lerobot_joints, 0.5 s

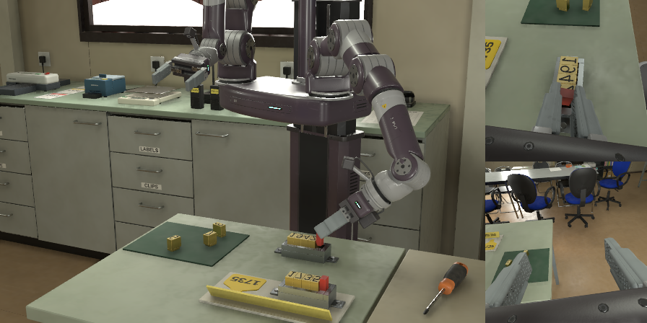R joints -19 -14 45 144 1 -67 172, 390 -77 325, 91 30 -29, 35 -93 12, 94. L joints 58 69 33 33 -136 -79 -155, 418 478 62, 40 -66 -63, -91 -36 -20, 17. Torso joints 744. Base. Camera 1439 1326 578, -66 -71 -26, -73 68 -1
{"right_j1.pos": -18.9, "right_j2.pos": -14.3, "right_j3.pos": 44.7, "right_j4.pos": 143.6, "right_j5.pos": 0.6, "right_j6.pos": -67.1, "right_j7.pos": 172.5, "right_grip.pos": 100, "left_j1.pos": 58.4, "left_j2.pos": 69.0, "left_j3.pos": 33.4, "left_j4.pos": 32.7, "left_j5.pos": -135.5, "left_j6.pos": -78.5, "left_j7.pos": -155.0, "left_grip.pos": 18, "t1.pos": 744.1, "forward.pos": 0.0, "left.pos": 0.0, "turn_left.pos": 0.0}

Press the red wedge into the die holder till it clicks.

{"right_j1.pos": -19.0, "right_j2.pos": -14.3, "right_j3.pos": 44.7, "right_j4.pos": 143.6, "right_j5.pos": 0.7, "right_j6.pos": -67.1, "right_j7.pos": 172.5, "right_grip.pos": 100, "left_j1.pos": 58.1, "left_j2.pos": 72.0, "left_j3.pos": 30.9, "left_j4.pos": 31.3, "left_j5.pos": -137.2, "left_j6.pos": -80.1, "left_j7.pos": -152.3, "left_grip.pos": 0, "t1.pos": 744.1, "forward.pos": 0.0, "left.pos": -0.1, "turn_left.pos": 0.0}
